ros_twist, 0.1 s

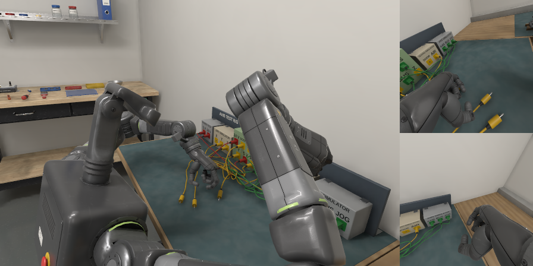R 441 -314 271, 39 27 -88, 57 -83 0, 13, tips 17 27 106, 18 67 108, 6 44 75, -10 40 67, -21 39 60. L 437 20 37, -30 -20 -93, -55 84 0, 13, tips 17 -27 106, 17 -67 107, 6 -43 74, -10 -40 66, -21 -39 60. Base. Camera -39 -573 531, 57 74 -35, 79 -61 2

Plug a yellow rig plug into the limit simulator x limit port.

right_twist: {linear: {x: 0.000, y: 0.000, z: 0.000}, angular: {x: 0.00, y: 0.00, z: 0.00}}
right_gripper: {position: 0.014}
right_thumb: {thumb_x: 0.000, thumb_y: 0.000, thumb_z: 0.000}
right_index: {index_x: 0.000, index_y: 0.000, index_z: 0.000}
right_middle: {middle_x: 0.000, middle_y: 0.000, middle_z: 0.000}
right_ring: {ring_x: 0.000, ring_y: 0.000, ring_z: 0.000}
right_little: {little_x: 0.000, little_y: 0.000, little_z: 0.000}
left_twist: {linear: {x: -0.054, y: -0.021, z: -0.019}, angular: {x: 0.00, y: 0.05, z: 0.39}}
left_gripper: {position: 0.014}
left_thumb: {thumb_x: 0.000, thumb_y: 0.000, thumb_z: 0.000}
left_index: {index_x: 0.000, index_y: 0.000, index_z: 0.000}
left_middle: {middle_x: 0.000, middle_y: 0.000, middle_z: 0.000}
left_ring: {ring_x: 0.000, ring_y: 0.000, ring_z: 0.000}
left_little: {little_x: 0.000, little_y: 0.000, little_z: 0.000}
cmd_vel: {linear: {x: 0.000, y: 0.000}, angular: {z: 0.00}}
